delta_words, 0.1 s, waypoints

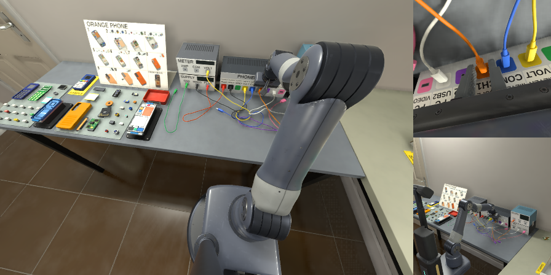R 286 483 608, 6 91 42, -99 0 14, 23. Base. Camera 1355, 0 84 54, 100 0 0

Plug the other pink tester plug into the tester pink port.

R left 1 up 14 near 8 tipaway 0 B500500500
